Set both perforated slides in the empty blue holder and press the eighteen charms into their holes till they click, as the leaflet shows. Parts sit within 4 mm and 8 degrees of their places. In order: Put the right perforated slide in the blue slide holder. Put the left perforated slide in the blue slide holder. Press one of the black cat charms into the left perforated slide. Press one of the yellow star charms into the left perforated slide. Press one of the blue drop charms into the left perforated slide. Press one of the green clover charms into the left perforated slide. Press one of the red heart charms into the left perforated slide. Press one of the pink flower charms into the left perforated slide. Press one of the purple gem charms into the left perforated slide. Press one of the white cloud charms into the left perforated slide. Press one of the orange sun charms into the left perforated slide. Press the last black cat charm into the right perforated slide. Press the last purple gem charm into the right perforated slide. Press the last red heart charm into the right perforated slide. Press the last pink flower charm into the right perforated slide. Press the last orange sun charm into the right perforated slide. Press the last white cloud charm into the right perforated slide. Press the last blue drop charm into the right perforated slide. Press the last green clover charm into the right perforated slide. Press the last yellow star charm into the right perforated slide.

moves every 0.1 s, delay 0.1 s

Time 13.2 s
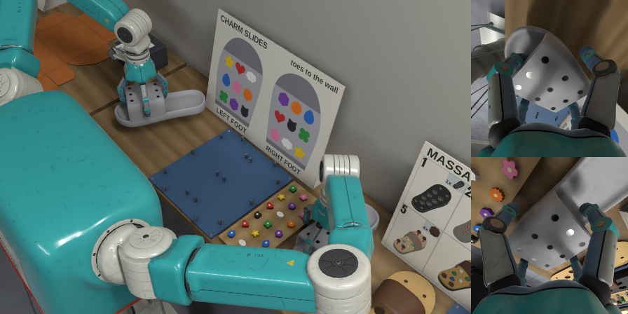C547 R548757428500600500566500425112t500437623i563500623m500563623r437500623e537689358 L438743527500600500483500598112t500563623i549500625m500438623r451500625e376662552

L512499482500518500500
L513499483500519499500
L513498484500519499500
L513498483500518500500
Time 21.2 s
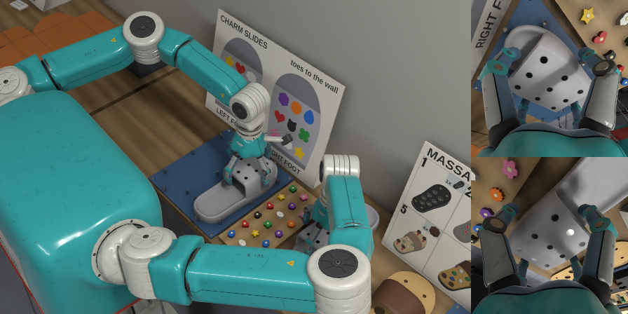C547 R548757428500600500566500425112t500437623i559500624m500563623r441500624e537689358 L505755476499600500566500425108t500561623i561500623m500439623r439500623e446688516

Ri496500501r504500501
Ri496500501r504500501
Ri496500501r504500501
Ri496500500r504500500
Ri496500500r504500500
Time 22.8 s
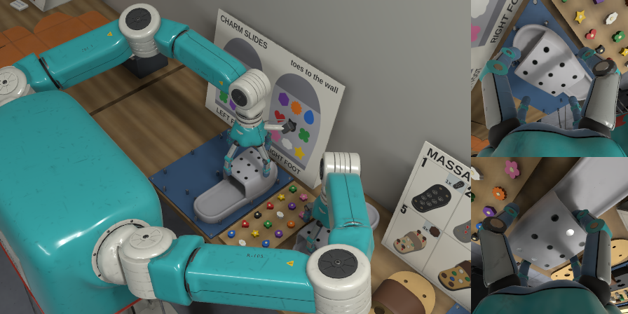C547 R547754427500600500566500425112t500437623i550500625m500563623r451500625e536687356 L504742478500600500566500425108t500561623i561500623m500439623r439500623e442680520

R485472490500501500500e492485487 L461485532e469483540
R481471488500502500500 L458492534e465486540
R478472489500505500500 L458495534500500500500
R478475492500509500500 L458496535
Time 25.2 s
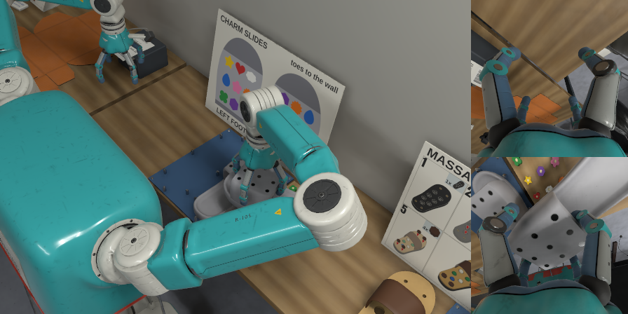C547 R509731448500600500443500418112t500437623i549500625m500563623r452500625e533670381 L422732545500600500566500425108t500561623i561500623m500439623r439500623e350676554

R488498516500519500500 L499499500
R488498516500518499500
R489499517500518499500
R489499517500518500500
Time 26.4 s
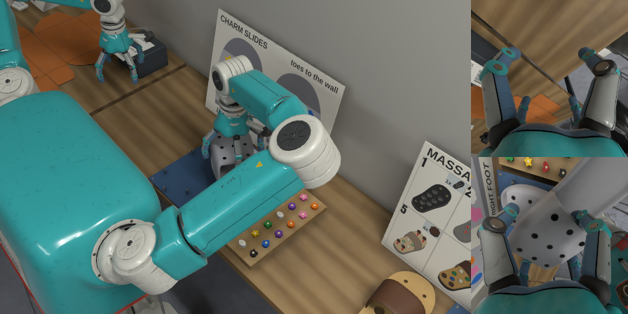C547 R495731471500600500401500488112t500437623i549500625m500563623r452500625e524665407 L422732545500600500566500425108t500561623i561500623m500439623r439500623e350676554

R492498518500518500500
R492498519500518500500
R492499519500518500500
R493499519500519500500
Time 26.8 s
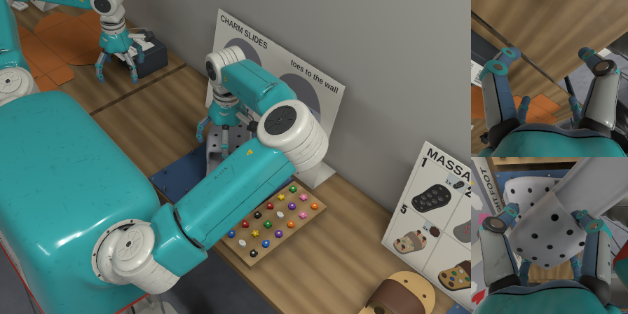C547 R492731479500600500401500515112t500437623i549500625m500563623r452500625e520664415 L421732545500600500566500425108t500561623i561500623m500439623r439500623e350676554

R493498519500519500500
R493498519500518500500
R492498519500518500500
R492498518500518500500
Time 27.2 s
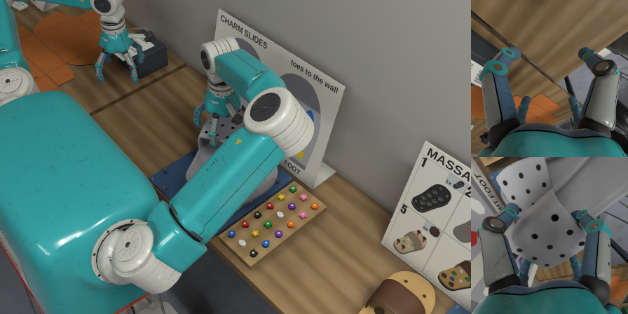C547 R489731488500600500409500542112t500437623i548500625m500563623r452500625e514664422 L421732545500600500566500425108t500561623i561500623m500439623r439500623e350676554

R493499518501518499500
R493500518501518500500
R493504517500516500500
R495510515500513500500
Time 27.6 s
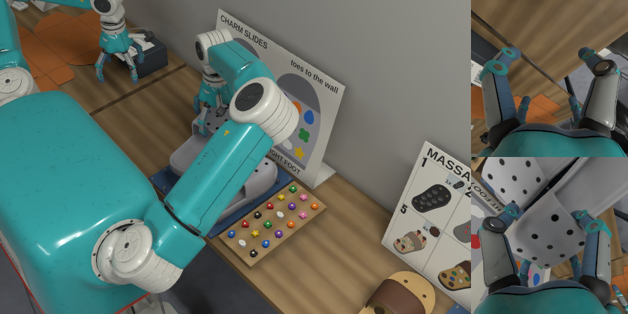C547 R486732496500600501424499565112t500437623i548500625m500563623r452500625e508665429 L421732545500600500566500425108t500561623i561500623m500439623r439500623e350676554

R496517511500510500500
R497522507500506500500
R498524504
R498523502
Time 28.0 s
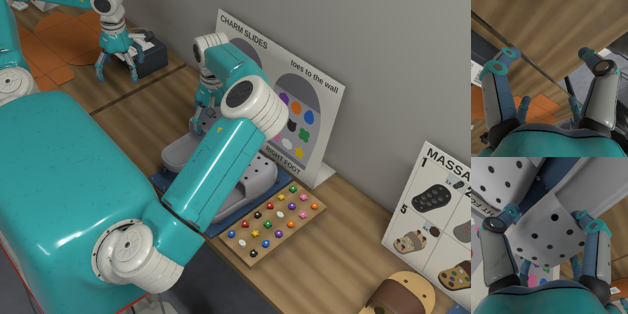C547 R484740500500600500433500574112t500437623i548500625m500563623r452500625e506670434 L421732545500600500566500425108t500561623i561500623m500439623r439500623e350676554

R499519500
R499512499
R499505499
hold
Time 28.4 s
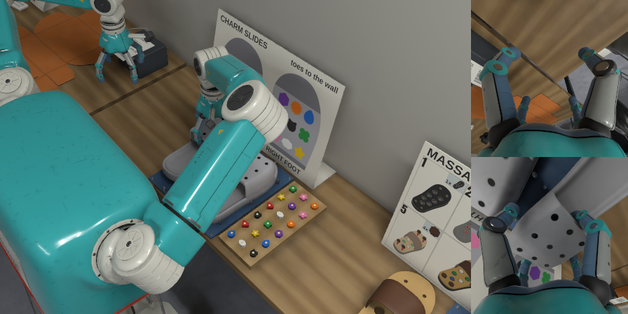C547 R484748501500600500433500574112t500437623i548500625m500563623r452500625e506673435 L422732545500600500566500425108t500561623i561500623m500439623r439500623e350676554

R499498499500501500500
hold
R500498500500500500500
hold
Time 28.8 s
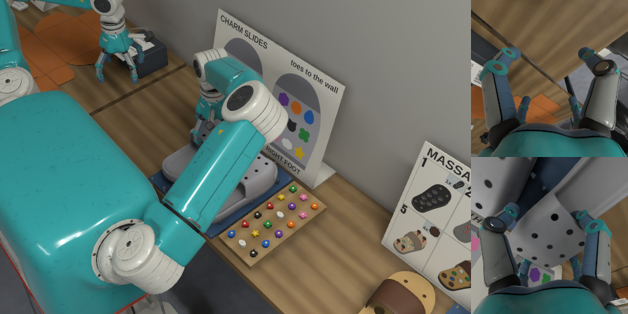C547 R484748501500600500434500575112t500437623i548500625m500563623r452500625e506673435 L421732545500600500566500425108t500561623i561500623m500439623r439500623e350676554

hold
R499499499
R499500499
R500500500
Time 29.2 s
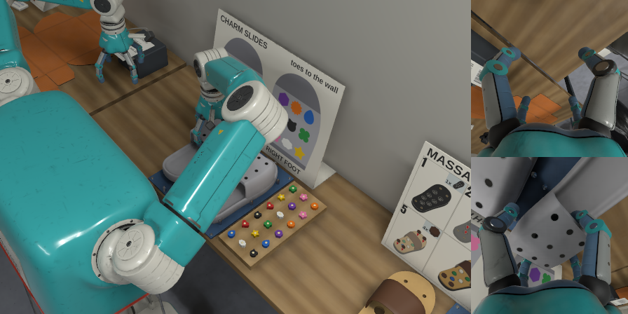C547 R484749501500600500433500575112t500437623i548500625m500563623r452500625e506673435 L421732545500600500566500425108t500561623i561500623m500439623r439500623e350676554

hold
hold
R499498499
hold
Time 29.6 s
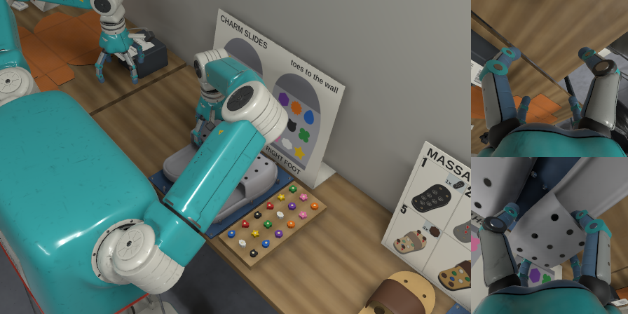C547 R484749501500600500433500575112t500437623i548500625m500563623r452500625e506673435 L421732545500600500566500425108t500561623i561500623m500439623r439500623e350676554

hold
R500502498
R501506497
R500510497
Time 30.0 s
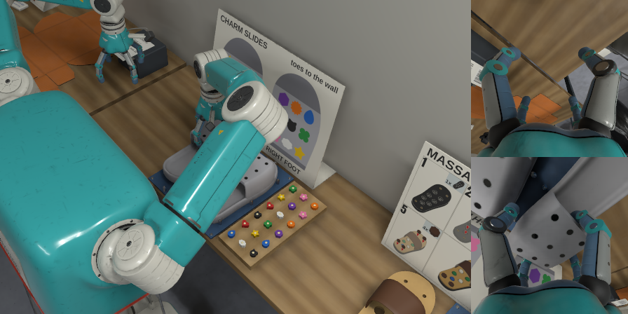C547 R484750500500600500433500575112t500437623i548500625m500563623r452500625e507674435 L421732545500600500566500425108t500561623i561500623m500439623r439500623e350676554

R499511498
R499511499 L499499499
R500508500
R500503500
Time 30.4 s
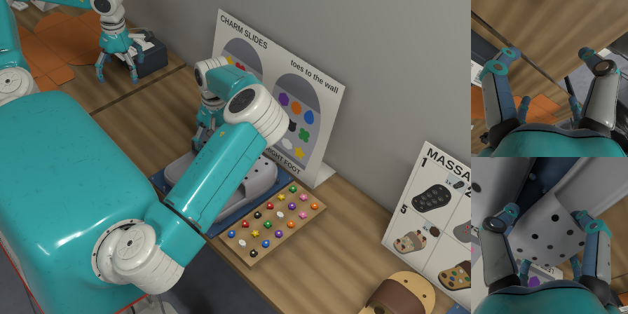C547 R484755500500600500433500575112t500437623i548500625m500563623r452500625e507677436 L421732545500600500566500425108t500561623i561500623m500439623r439500623e350676554

hold
R499499499
Rr502500500
hold
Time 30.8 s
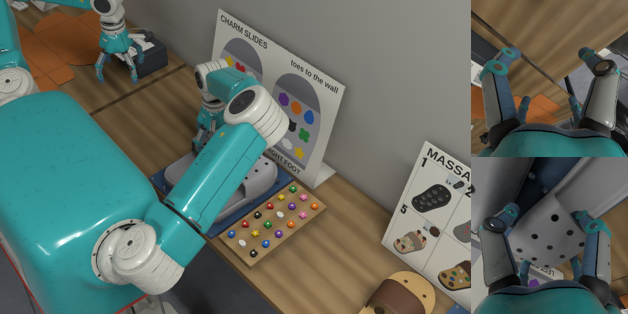C547 R484756500500600500433500575112t500437623i548500625m500563623r453500625e507677436 L421732545500600500566500425108t500561623i561500623m500439623r439500623e350676554

Ri498500500
hold
Ri499500500r501500500
Rt500499500i501500500m500501500r499500500
Rt500497500i503500500m500503500r498500500
Rt500496500i504500500m500504500r496500500
Rt500498500m500501500r497500500
Rm500497500
Rt500502500i507500500m500495500r493500500
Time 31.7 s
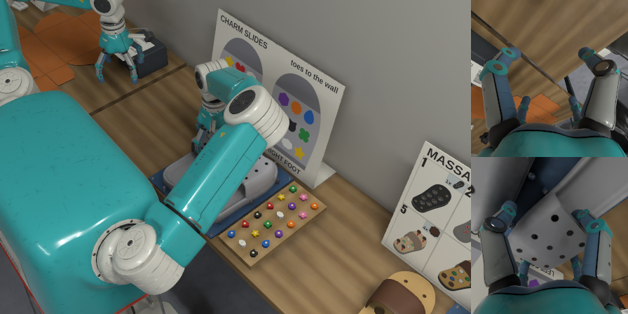C547 R484756500500600500433500575118t500434623i551500625m500565623r449500625e507677436 L421732545500600500566500425108t500561623i561500623m500439623r439500623e350676554

Rt500504500i508500499m500496500r492500499
Rt500504500i507500499r492500499
Rt500503500i504500498r495500498
Rt500502500i503500499
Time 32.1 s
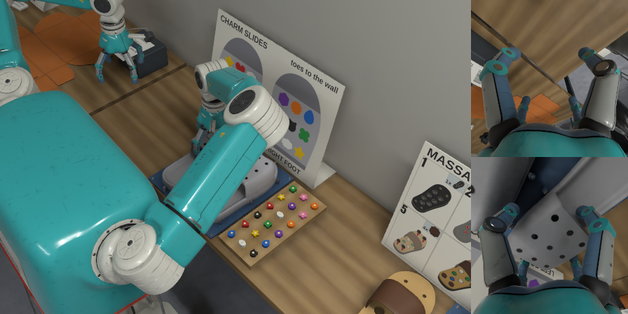C547 R484756500500600500433500575110t500438623i558500624m500561623r441500624e507677436 L421732545500600500566500425108t500561623i561500623m500439623r439500623e350676554

hold
hold
R500494499
R500487499
R499475500
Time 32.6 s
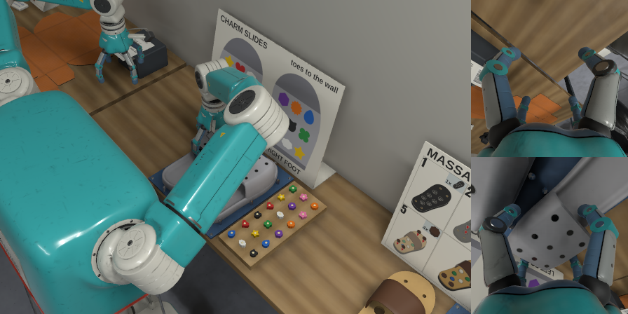C547 R484755500500600500433500575109t500439623i560500623m500561623r440500623e507675436 L421732545500600500566500425108t500561623i561500623m500439623r439500623e350676554

R500467499
R503464495
R506467492
R507477491
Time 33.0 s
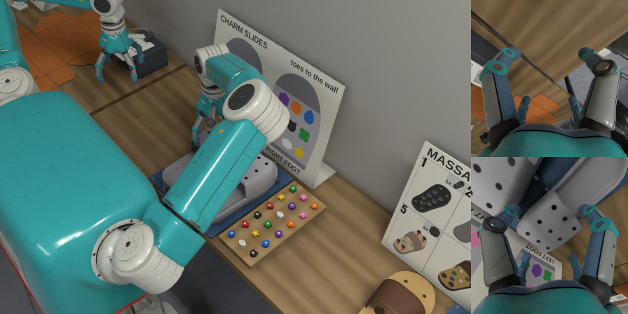C547 R485741499500600500433500575109t500439623i560500623m500561623r439500623e508668431 L421732545500600500566500425108t500561623i561500623m500439623r439500623e350676554

R506487492
R503495495
hold
hold
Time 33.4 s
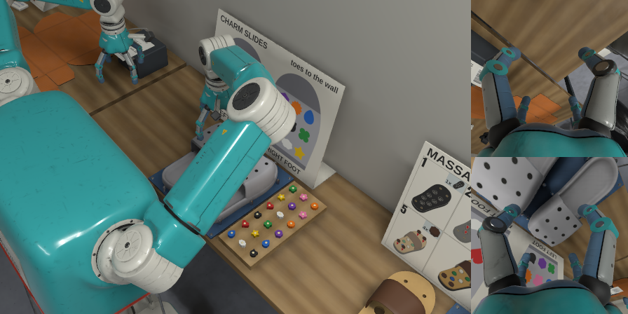C547 R488737496500600500433500575109t500439623i560500623m500561623r439500623e509666429 L421732545500600500566500425108t500561623i561500623m500439623r439500623e350676554

R502498494500499500500t500505500i497500500m500496500r505500500
R506498485500497500500t500513500i489500500m500488500r512500500
R512499473500493500500m500488500r512500500
R517499462500490500500t500508500i489500500m500488500r512500500e520489467
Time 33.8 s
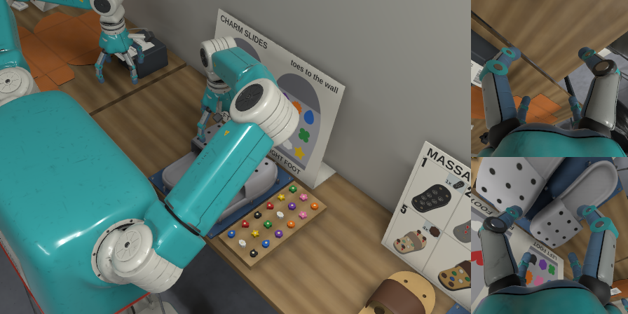C547 R490737492500600500431500572094t500447623i555500624m500554623r447500623e513665423 L421732545500600500566500425108t500561623i561500623m500439623r439500623e350676554

R520499454500489500500t500504500i489500500m500488500r512500500e522489459
R521498450500488500500t500503500i489500500m500488500r512500500
R522499449499487500500t500505500i488500500m500488500r512500500
R522500450499487500500t500507500i488500500m500488500r512500500
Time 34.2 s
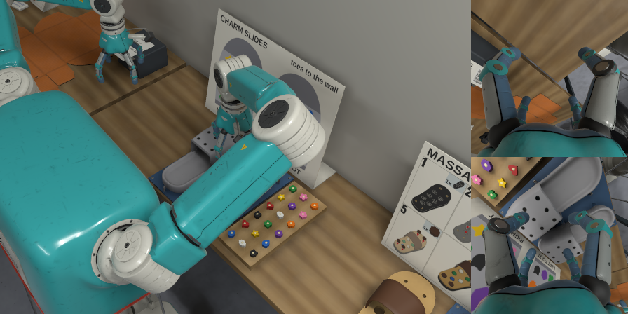C547 R499737472500600501419500559074t500453623i542500624m500541623r460500623e523661404 L421732545500600500566500425108t500561623i561500623m500439623r439500623e350676554

R521506451500487500500t500511500i488500500m500488500r512500500
R519514455500489500500t500512500i487500500m500488500r512500500
R513529467499493500500t500512500i494500500m500495500r505500500
R507540482t500512500i494500500m500495500r505500500
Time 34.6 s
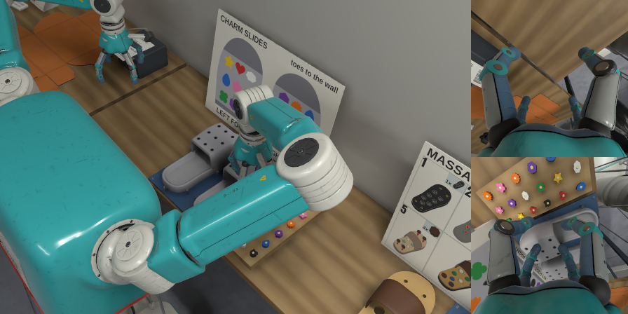C547 R509742452500600501410500544048t500466623i528500624m500527623r474500623e530665387 L421732545500600500566500425108t500561623i561500623m500439623r439500623e350676554

R503539493t500504499i493500498m500493498r506500498
R501531498t500509496i481500493m500482493r517500493
R499520499t500503499i496500499m500497499r503500499 L500498499
R499512499t500510497i489500495m500490496r510500496
